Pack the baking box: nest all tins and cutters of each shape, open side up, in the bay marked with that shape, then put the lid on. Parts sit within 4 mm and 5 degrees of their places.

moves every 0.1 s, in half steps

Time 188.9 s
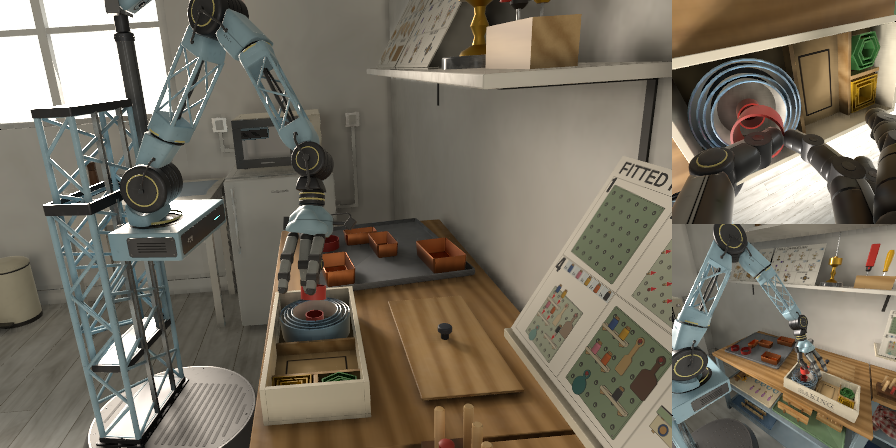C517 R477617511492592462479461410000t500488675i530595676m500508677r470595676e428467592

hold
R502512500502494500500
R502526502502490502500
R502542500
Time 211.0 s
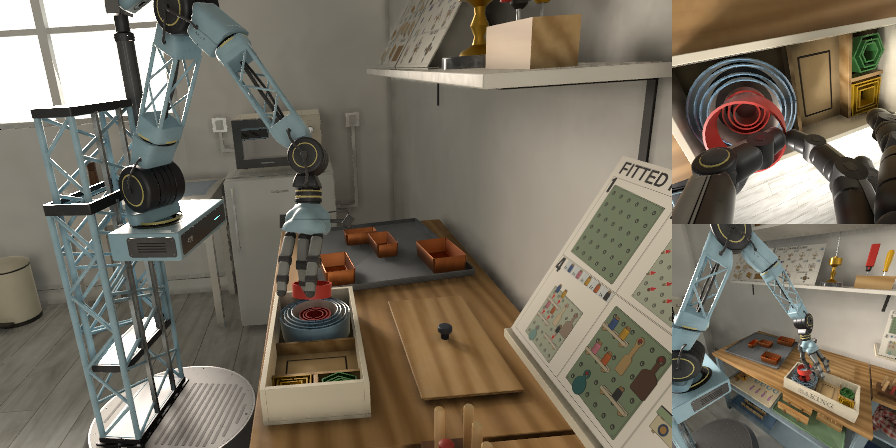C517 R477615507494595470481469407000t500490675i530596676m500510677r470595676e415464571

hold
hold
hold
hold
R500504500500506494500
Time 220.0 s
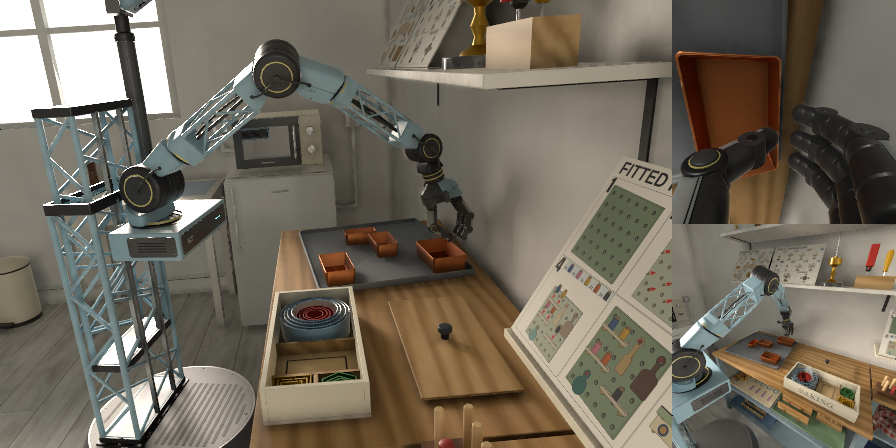C517 R581627610533594504593466516012t500482675i530517678m500517678r470517678e463500579

R506510504502496498500
hold
R500498500
hold
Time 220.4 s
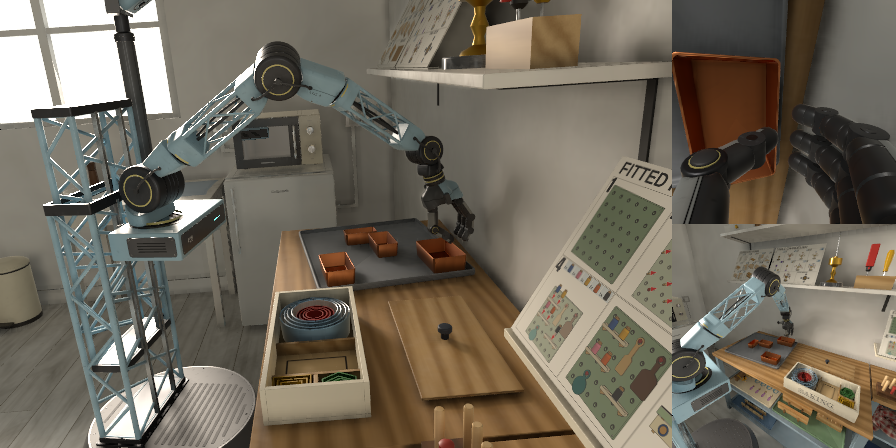C517 R582627610534594505593466516012t500481675i530517678m500517678r470517678e464502578

R500512500
R500530502502500498500
R500538502
R500532500
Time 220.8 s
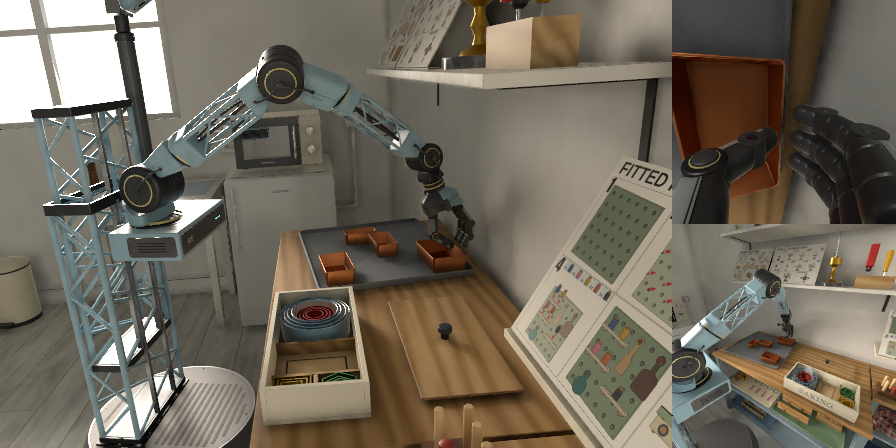C517 R582633611534594506592465516012t500481675i530517678m500517678r470517678e465504578

R500524500
R500524498
R498516498
R498506500
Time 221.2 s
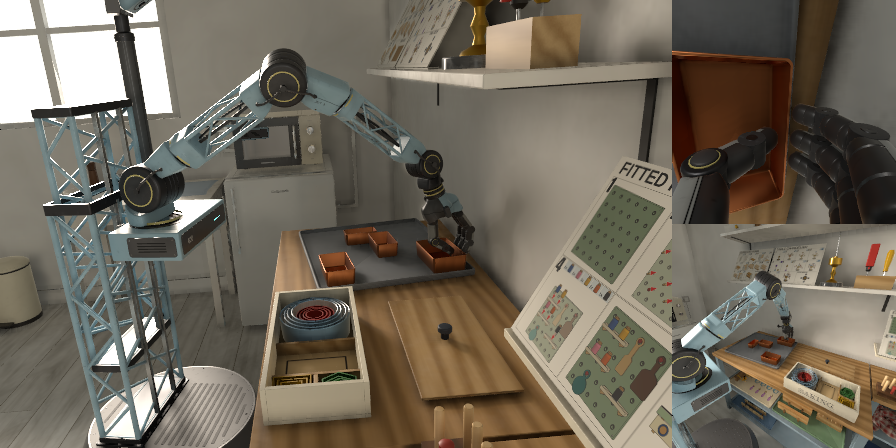C517 R582637611534594506592465516012t500481675i530517678m500517678r470517678e467506578

hold
R500500500
Rr500499500
Rt500503500i500496500m500496500r500496500
Rt500504500m500495500r500495500
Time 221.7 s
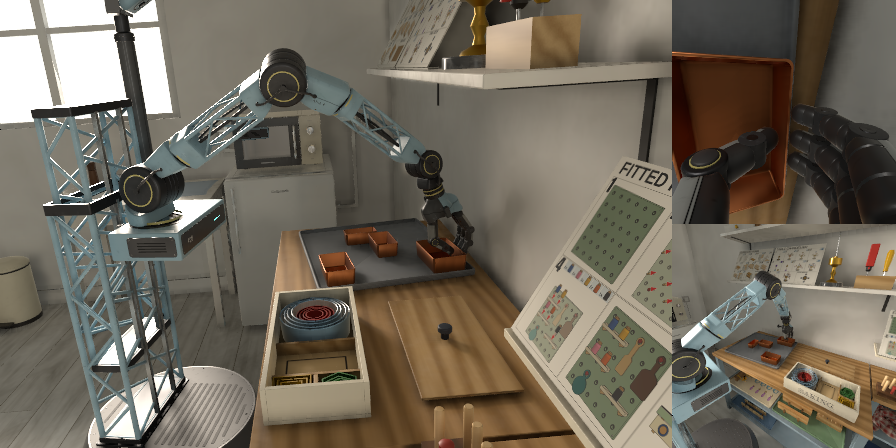C517 R582637611534594506592465516010t500482676i530515678m500515678r470515678e467506579

Rt500504500i500496500m500495500r500495500
Rt500504500i500495500m500495500r500495500
Rt500504500m500495500r500495500
Rt500504500i500495500m500495500r500499500
Rt500502499i500499499m500498499r500498499
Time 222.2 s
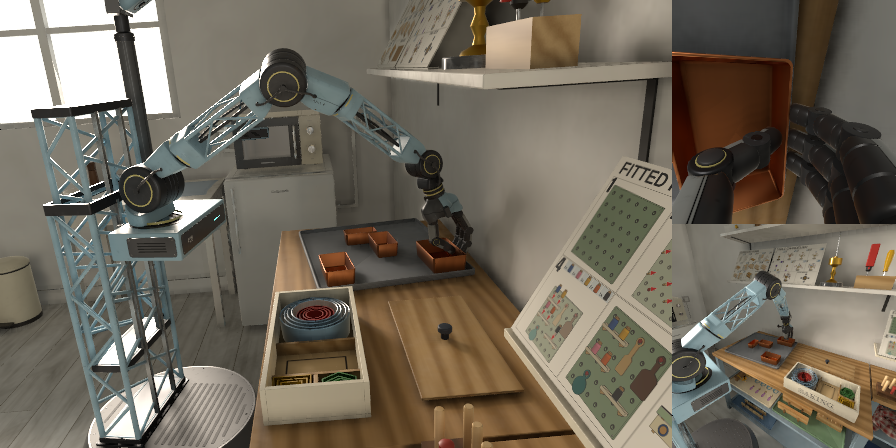C517 R582637611534594506592465516000t500487676i530510678m500510678r470510678e467506579

Rt500513494i500493497m500493497r500492497
Rt500523487i500488494m500487493r500486493
Rt500528484i500485493m500484492r500484492
R500484500
R500466500t500527485i500485494r500484493
R500442500r500485493
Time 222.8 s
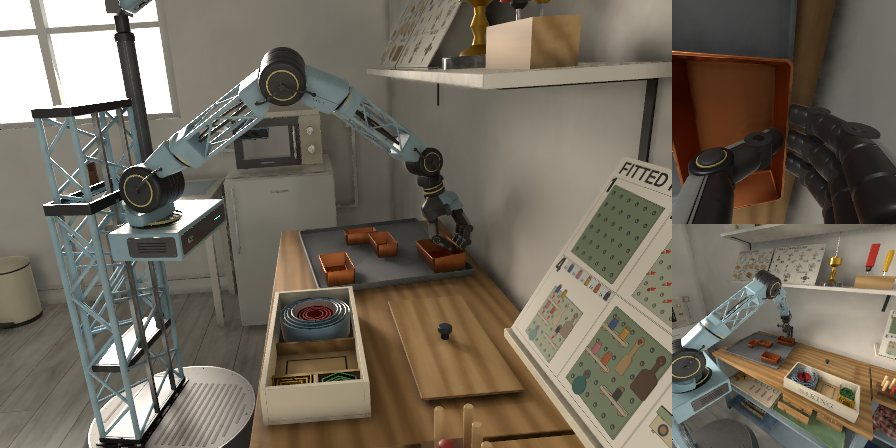C517 R582634611534594506592465516000t500488675i530509677m500509677r470508677e466505578

R500430500
R500422500
R498420500
R489422487500504502500e471466488
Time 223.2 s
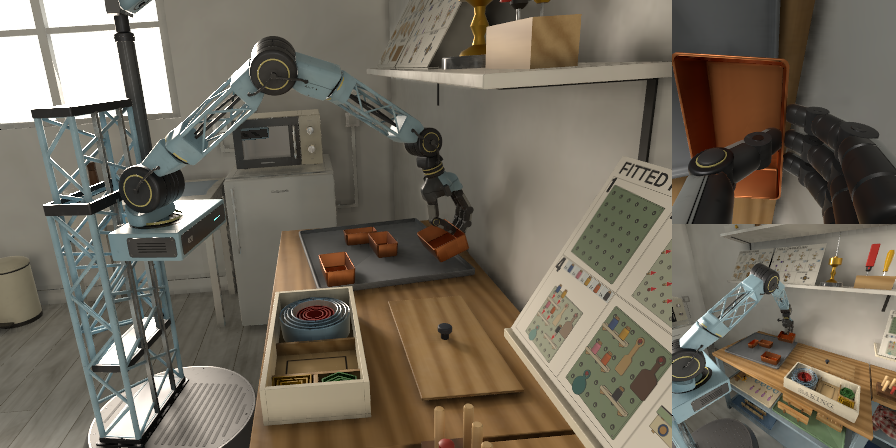C517 R582621611535594506592465516000t500488675i530508677m500508677r470508677e461498578

R476428467500512504500
R454450435500522506500
R435476412500530508500
R424496395501536510500
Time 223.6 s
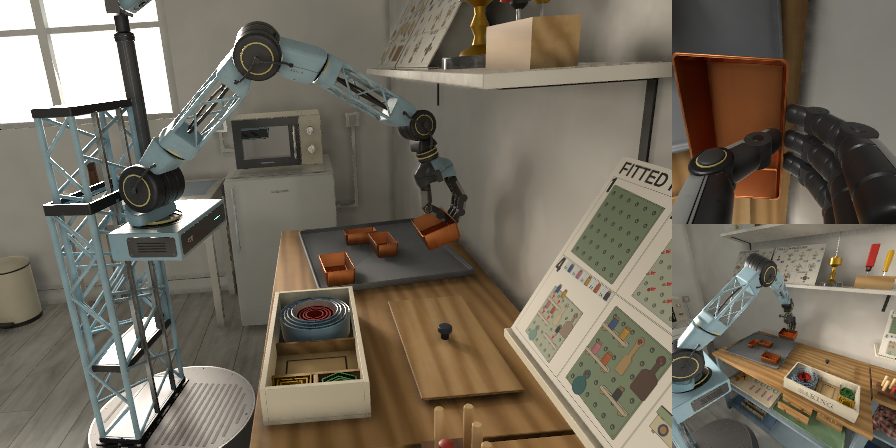C517 R573609599532595501595468503000t500488675i530508677m500508677r470508677e452488575

R422500391501538512500
R420500391501538512500
R420500393501536512500e457472477
R420502389501536510500e459476474
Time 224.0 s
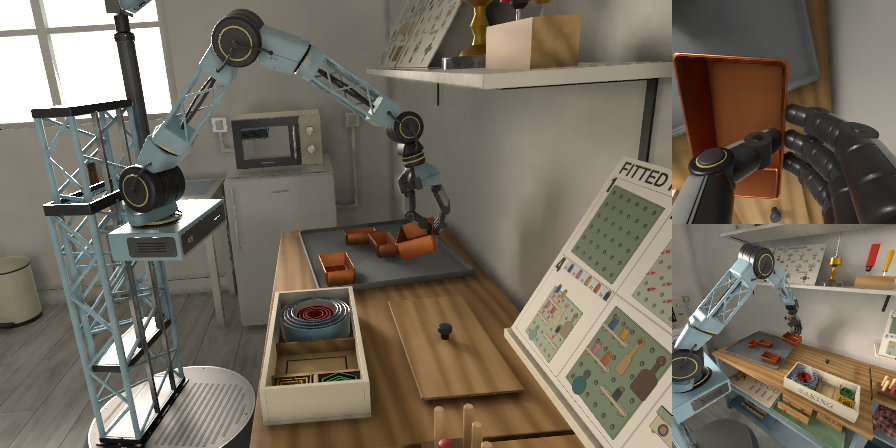C517 R558609576525597494594474478000t500488675i530508677m500508677r470508677e442481571

R422500391503538510500e461478474
R422500393503538510500t500528484i500487494m500487494r500487495e463482476
R422500391503538510500e465484474
R420502391503536510500
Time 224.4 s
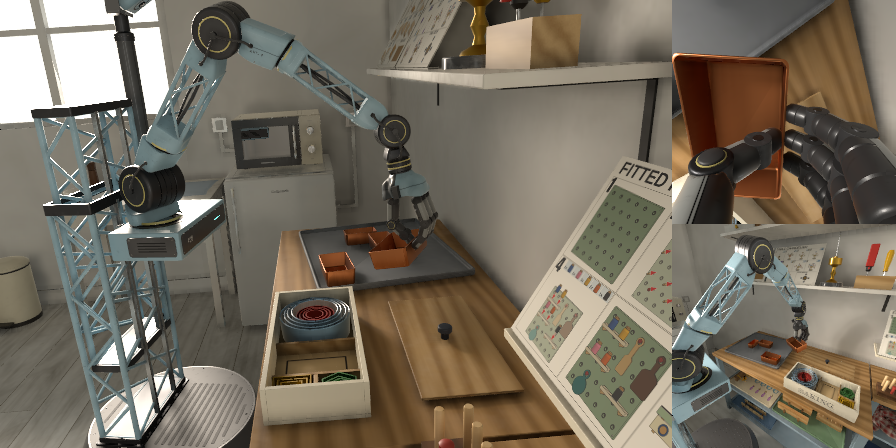C517 R542610554518598491586480453000t500488675i530508677m500508677r470508677e434477566

R420500391505538510500
R422500391506538508500
R422500391506538508500e477494487
R420502391508536508500e486494497
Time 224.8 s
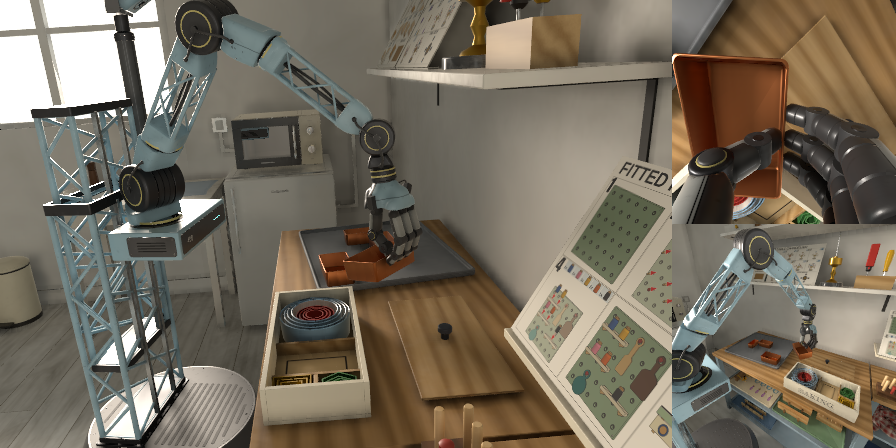C517 R528610534511599491573486433000t500488675i530508677m500508677r470508677e428474561

R422500391508536506500e490496497
R422498389508538506500e496498494
R420500389508538506500e502504492
R422500391508536506500e505508488
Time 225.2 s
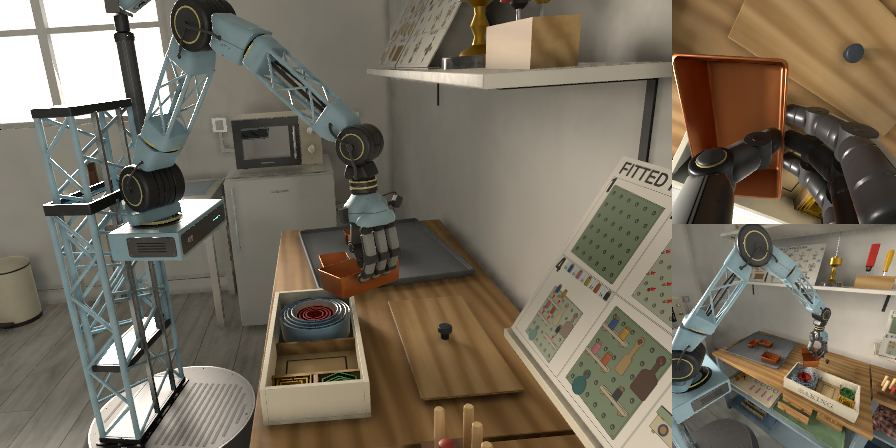C517 R510610508504600495551494414000t500488675i530508677m500508677r470508677e427474560

R422500391508536504500e505514480
R422500391508538504500e509518477
R420500391510538505500e514522473
R424506393510536503500e520528471
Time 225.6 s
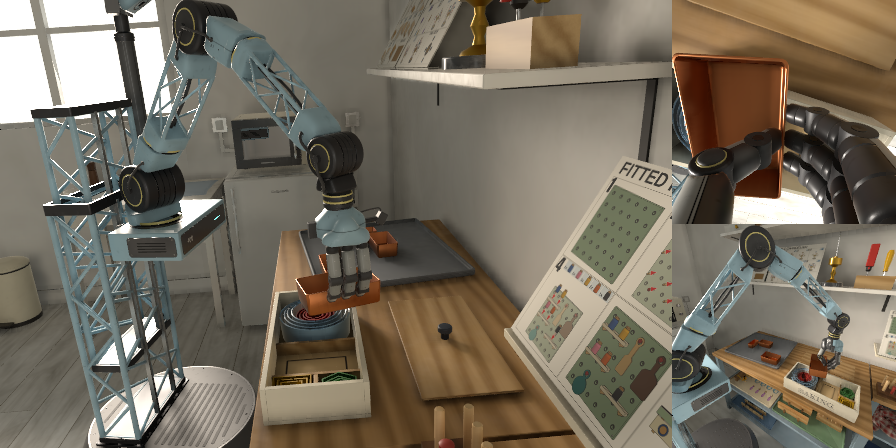C517 R494611486500600501526501404000t500488675i530508677m500508677r470508677e428477555

R426512397508534502500e522532467
R439522416506528502500e526536469
R454526435504522500500e526534471
R472522460502512500500e519526483
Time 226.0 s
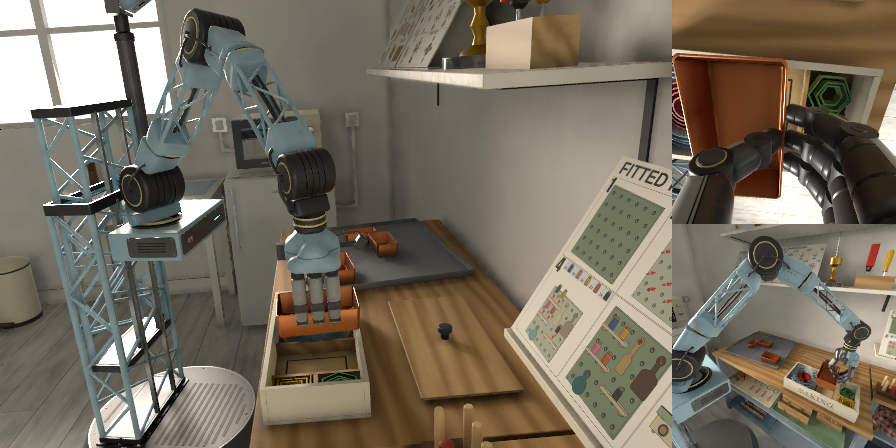C517 R482615468500600506506506400000t500488675i530508677m500508677r470508677e433484549

R487510483e510512493
hold
hold
R498504502492502500500
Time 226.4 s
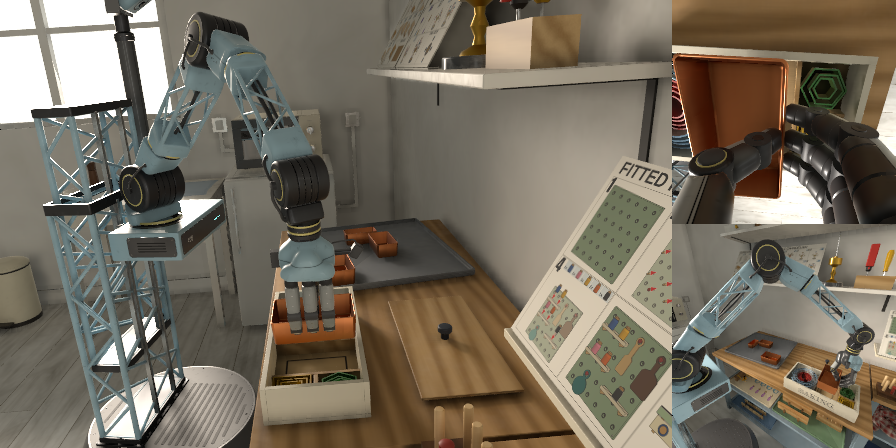C517 R480616466500600506504506400000t500488675i530508677m500508677r470508677e434485548

R496512504482502499500
R496528506480500499500
R498546504484500497500
R498564500490500499500
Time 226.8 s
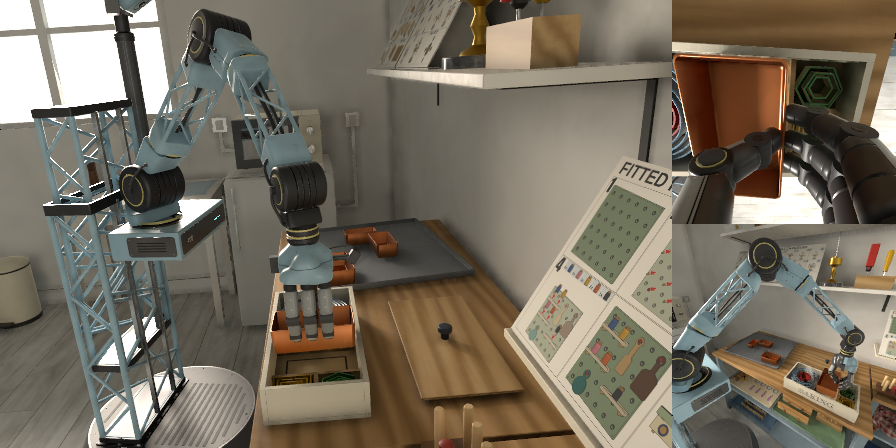C517 R480622466502600495503494400000t500488675i530508677m500508677r470508677e435484552

R500568502496500500500
R502556502
R500538500
R498522496504500500500
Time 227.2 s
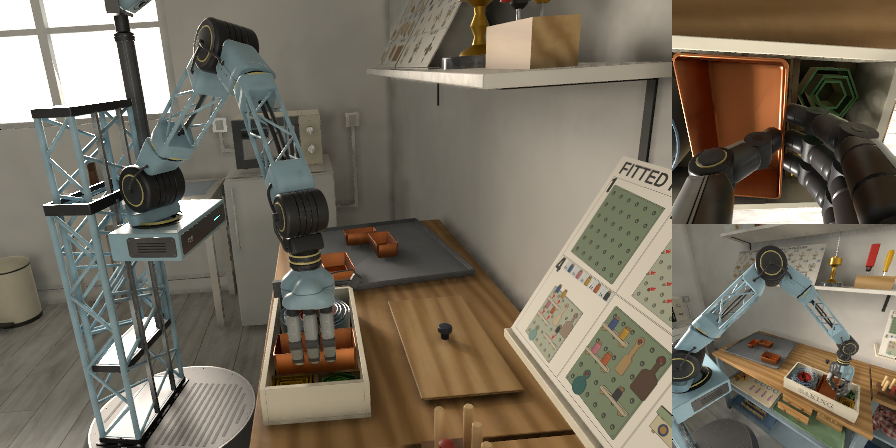C517 R480633466502600493503493400000t500488675i530508677m500508677r470508677e439489549

R498516496506500498500
R500510494
hold
hold
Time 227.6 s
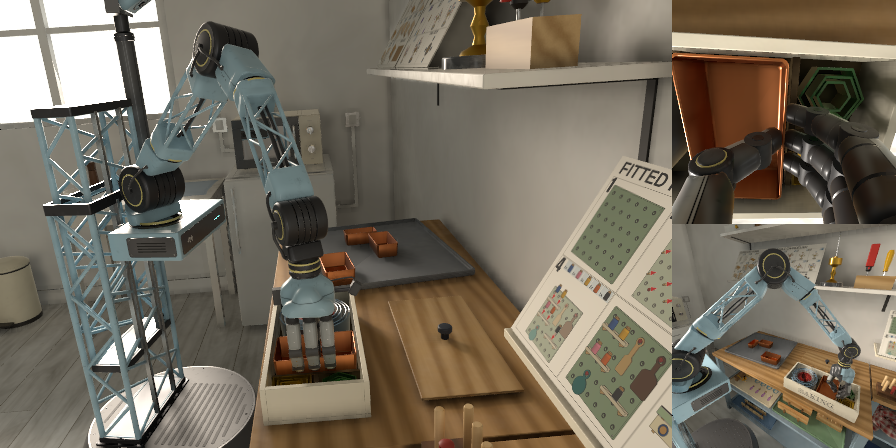C517 R480636465502600495503495400000t500488675i530508677m500508677r470508677e439491547

hold
Rt500522488i500491496m500490496r500490496
Rt500508497i500497499m500497499r500496499
Rt500499500i500501500m500501500r500501500
hold
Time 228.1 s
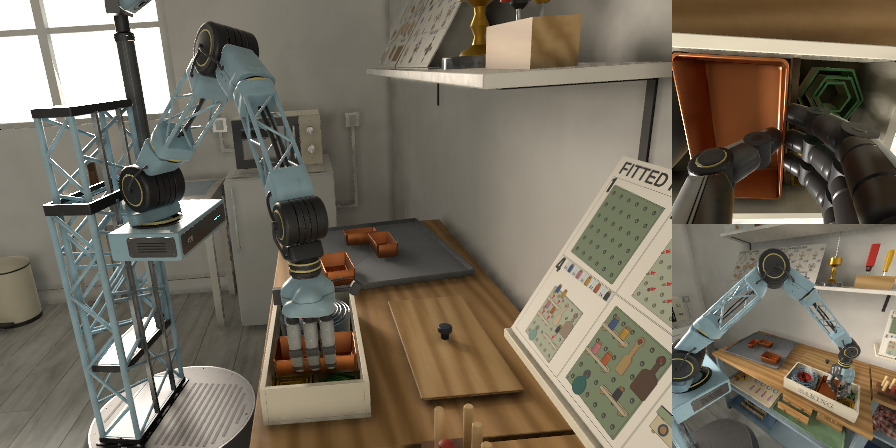C517 R480636465502600495504495400000t500486676i530509677m500509677r470509678e439491547

Rr500501500
Rt500500499i500500499m500501499
Rt500498500i500503500m500503500r500503500
Rt500496500i500504500m500504500r500504500
Rr500504499
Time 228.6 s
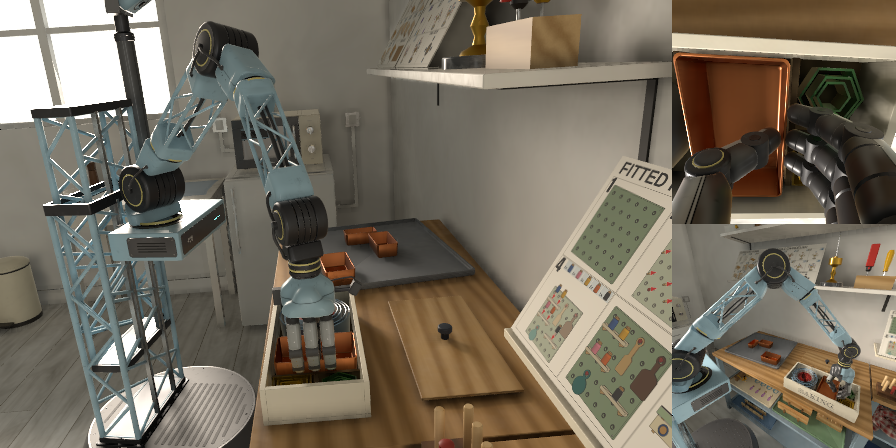C517 R480636465502600495503495400005t500484675i530512677m500512677r470512678e439491546

Rt500499500i500503500m500503500r500504500
R500498500t500499500
R500490500i500502501m500502501
R498478500
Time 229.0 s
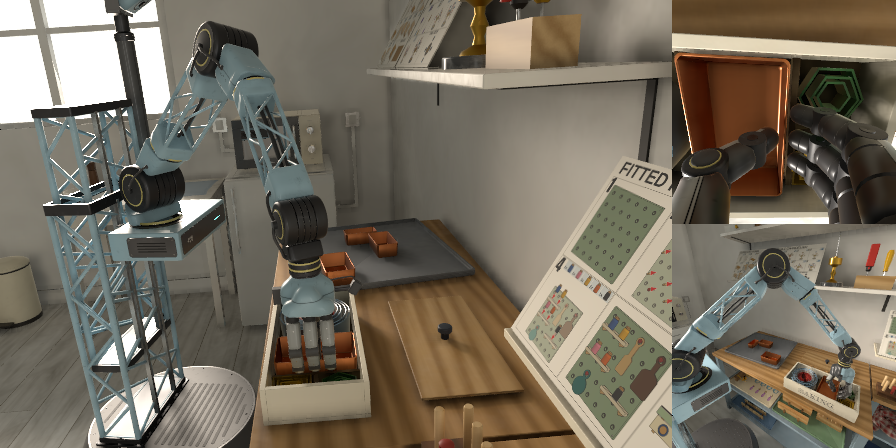C517 R480635465502600495503495400010t500482676i530515677m500515677r470515678e439490547

R498464500
R500460500i500501500m500501500
R500472500
hold
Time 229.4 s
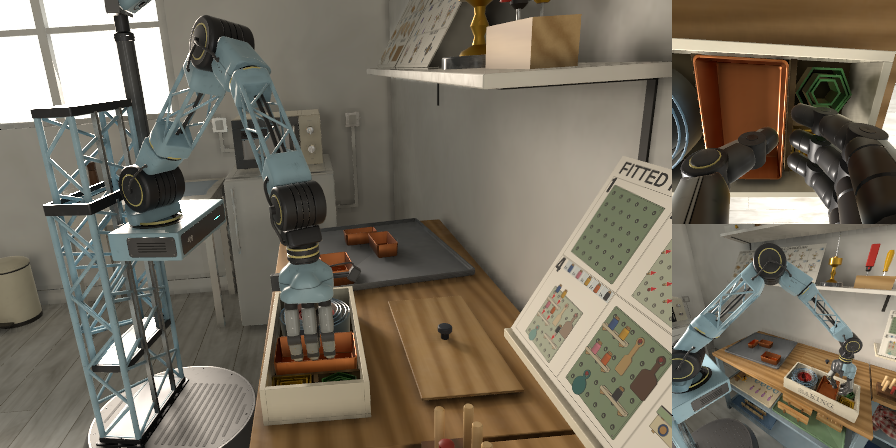C517 R480628465502600495503495400012t500482676i530516678m500516678r470516678e437487549

hold
hold
R501476512500496500500t500498500i500502500m500502500r500503500
R504456530500488502500t500494500i500505500m500505500r500506500
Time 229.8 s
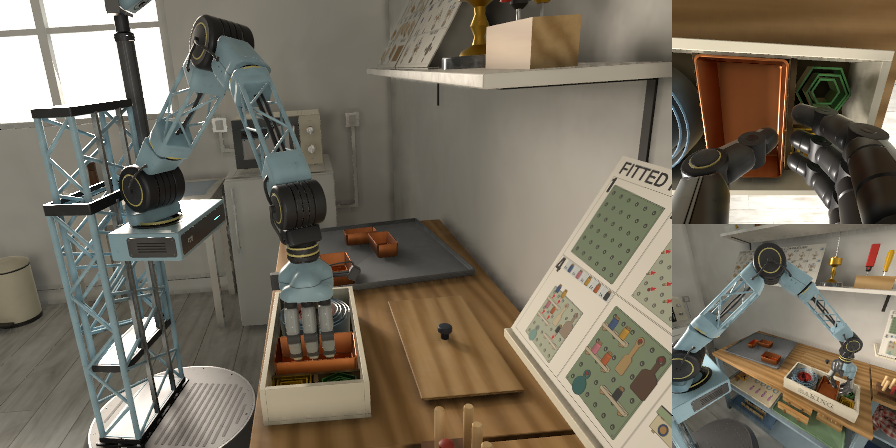C517 R480627466502600496504495400013t500481676i530517678m500517678r470516678e436486550

R508460571500472502500t500491500i500509500m500509500r500509500
R514486609500458502500t500489500i500511500m500511500r500511500
R514500629502452500500t500488500i500511500m500511500r500512500
R514500633502450500500t500488500i500511500m500511500r500512500
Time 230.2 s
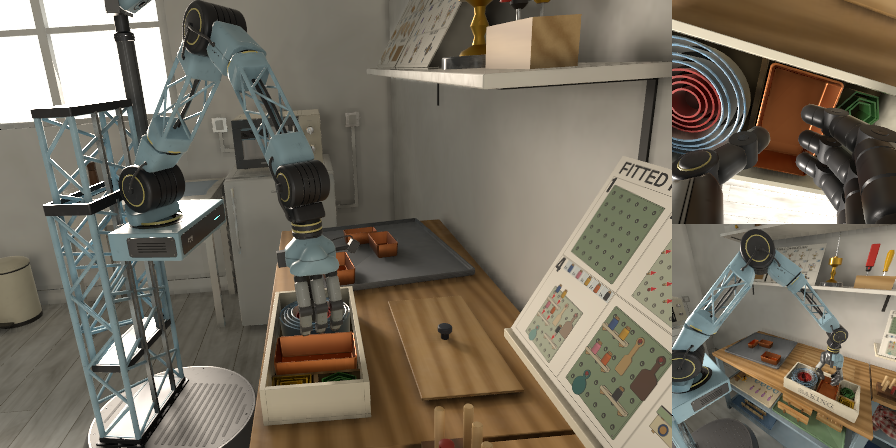C517 R482622485503600496530495405035t500470676i530528678m500528678r470528678e431477560

R514500631500450502500t500488500i500511500m500511500r500511500
R514500631500450502500t500488500i500512500m500512500r500511500
R514500631502450502500t500488500i500512500m500512500r500511500
R514500629502452502500t500488500i500512500m500512500r500512500
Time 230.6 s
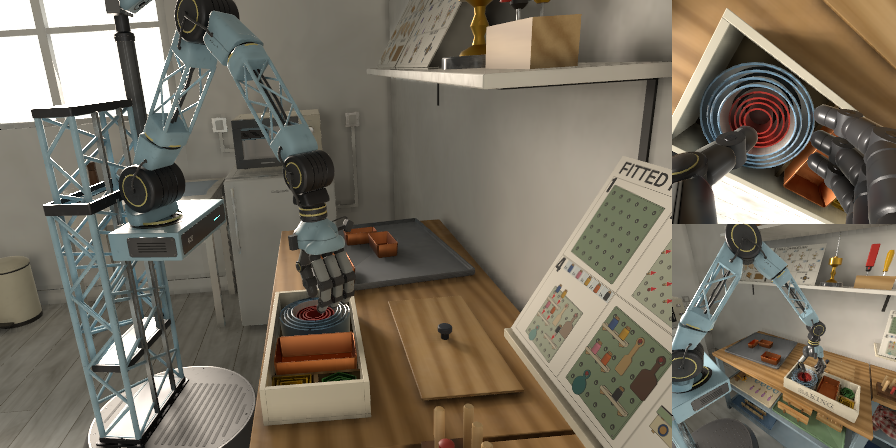C517 R484622512503600497561495421062t500457676i530542678m500542678r470542678e425469571

R516500629502450502500t500488500i500511500m500511500r500512500
R514500631500450502500t500488500i500511500m500511500r500512500
R512500629500450500500t500487500i500511500m500511500r500511500
R514502631502450502500t500491500i500508500
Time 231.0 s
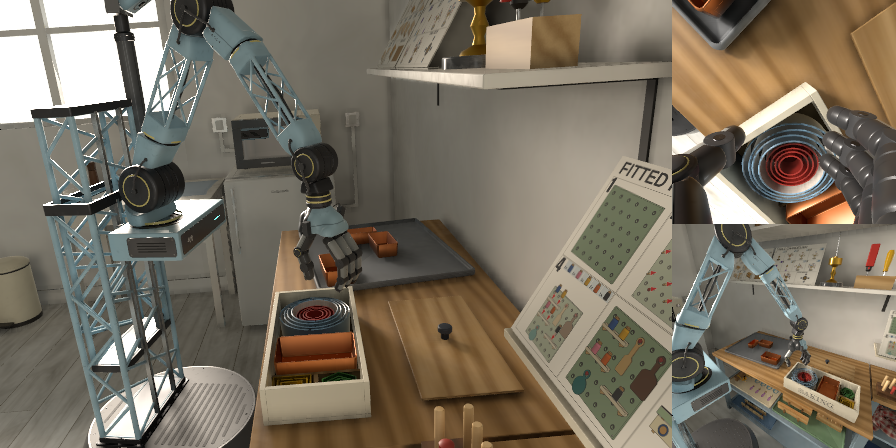C517 R487622538504600497585495447090t500443676i530556678m500556678r470556678e421465581

R514500631502452502500
R514500631502452502500r500502500
R514500631502450500500
R514502629500450500500
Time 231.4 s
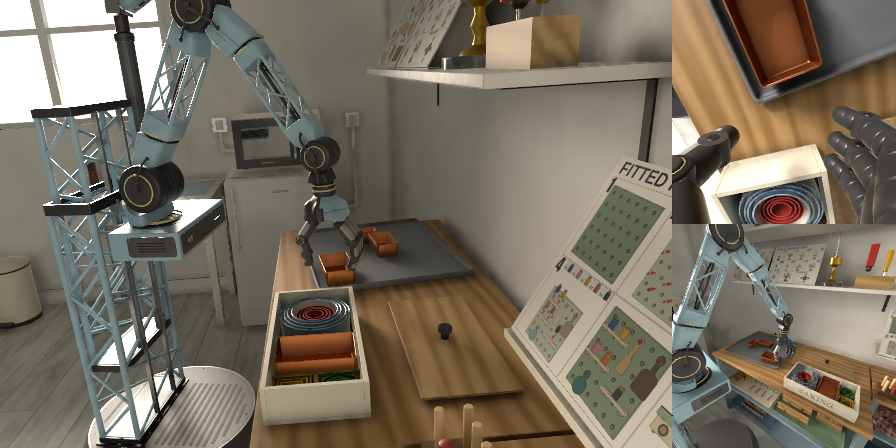C517 R489623565503600498598497480099t500438676i530560678m500560678r470560678e419462589

R515506623500452500500
R513510615500456502500
R511518593502464502500
R508522571502474500500
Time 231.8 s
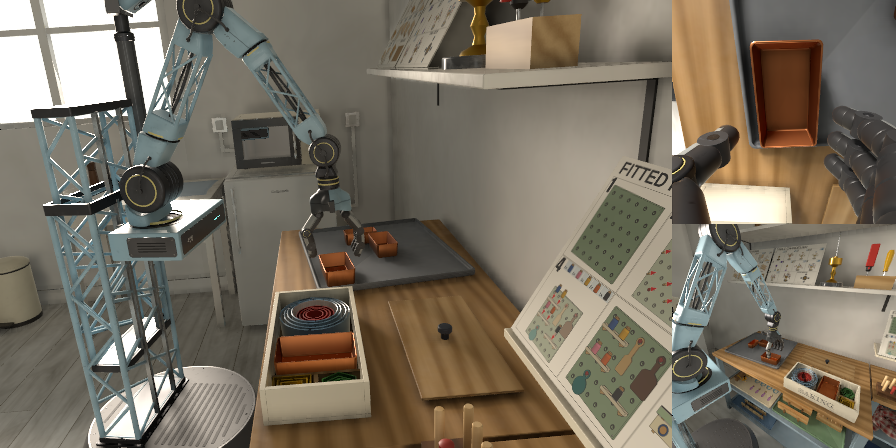C517 R491625589503600499599497511099t500438676i530560678m500560678r470560678e421462596

R504514538502486500500
R501506514
hold
hold
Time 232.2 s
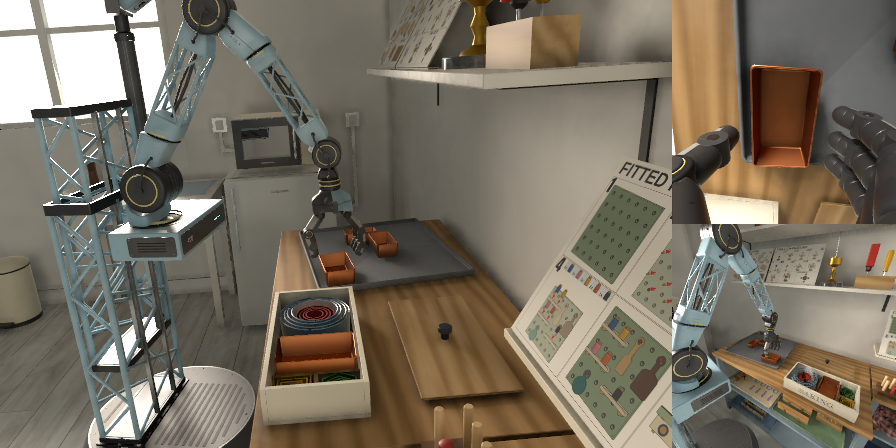C517 R492627594503600499598498518099t500438676i530560678m500560678r470560678e423463597

R502516502502500498500
R502530502502502498500
R502536502502502500500
R500528500
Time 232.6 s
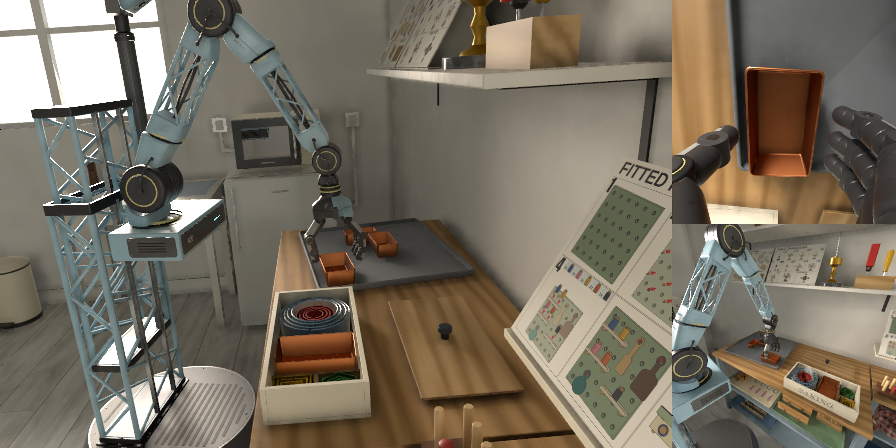C517 R492631594503600501599497517099t500438676i530560678m500560678r470560678e426465596

R500522500
R500520500
R500514500
hold
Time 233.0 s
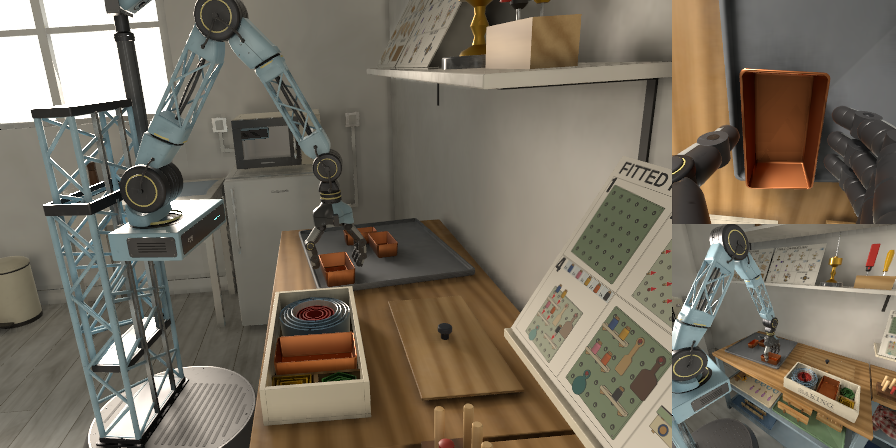C517 R492636594503600501599497517099t500438676i530560678m500560678r470560678e430467596

hold
hold
Rt500503500i500499500m500498500r500498500
Rt500506500i500495500m500495500r500495500
Rr500495500
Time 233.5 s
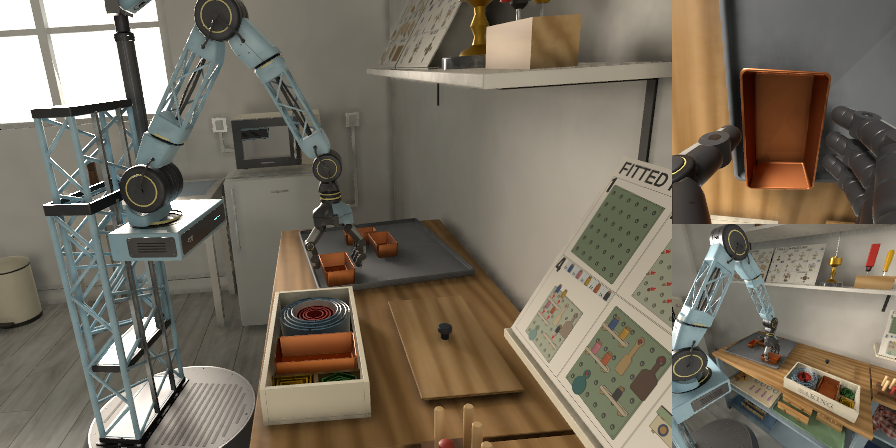C517 R492636594503600501599497517093t500441676i530558678m500557678r470557678e430467595

Rt500503500i500495500m500495500r500495500
Ri500495500m500495500r500495500
Rt500501500i500495500m500495500r500495500
Rt500502500i500495500m500495500r500495500
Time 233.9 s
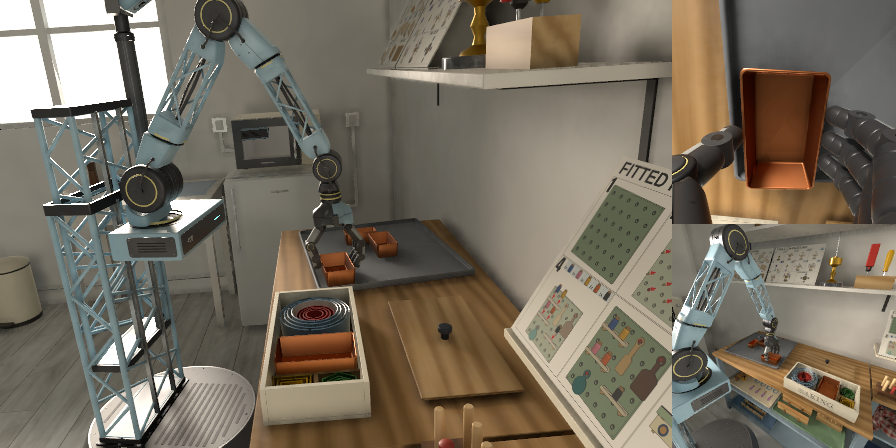C517 R492636594503600501599497517086t500443676i530552678m500552678r470552678e430467595

Rt500504500i500495500m500495500r500495500
Rt500505500i500495500m500495500r500495500
Rt500501500i500500499m500499500r500499500
Rt500505500i500498500m500498500r500498500
Rt500510500i500496500m500496500r500496500
R500496500t500513499i500494500m500494499r500494500
R500480500
R500462500t500513499i500493499m500493499r500493499
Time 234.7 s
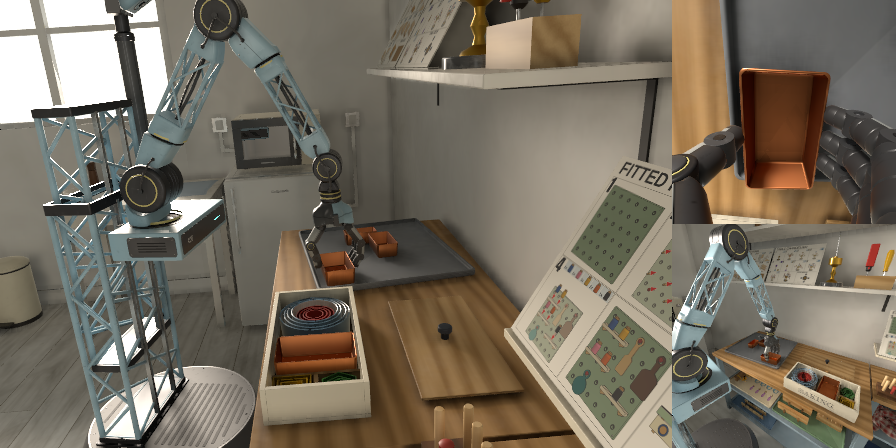C517 R492634594503600501599497517081t500445676i530549678m500549678r470549678e429467596

R500442500
R500430498
R498424492500504500500
R497430478500508500500
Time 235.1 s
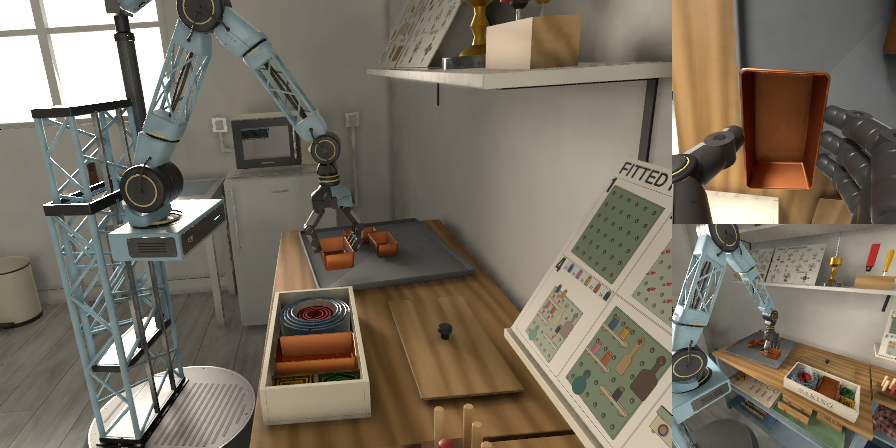C517 R492621593504600501599496516081t500445676i530549678m500549678r470549678e418461596

R495452452500520500500
R490474423502532502500
R487492407502538502500
R488498403500540500500
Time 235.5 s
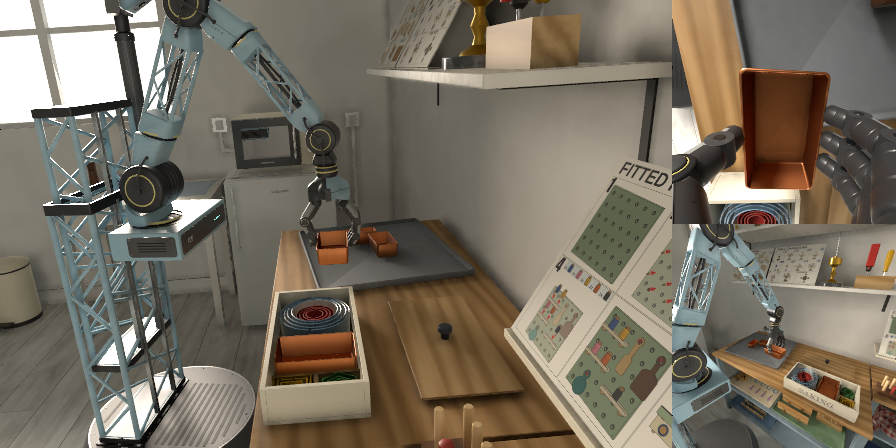C517 R491614580503600501600497496081t500445676i530549678m500549678r470549678e413459593

R488500403498540500500
R488500405500540500500
R488502403500540500500
R488502403500540500500
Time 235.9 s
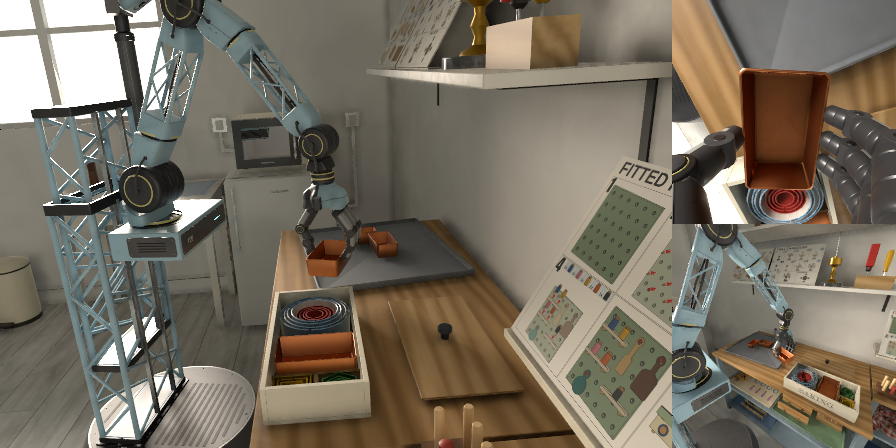C517 R488615560503600500595497468081t500445676i530549678m500549678r470549678e414460588

R490500405498540500500
R488500403498540500500
R488500403500540500500
R488500403500540500500
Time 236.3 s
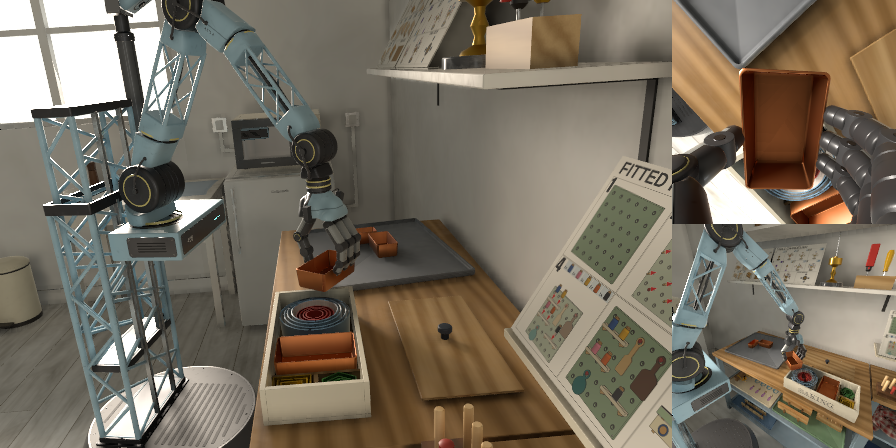C517 R486615540503600499582497442081t500445676i530549678m500549678r470549678e416462583

R488500405500540500500
R488500405498540502500
R488502403498540502500
R490502403500540500500
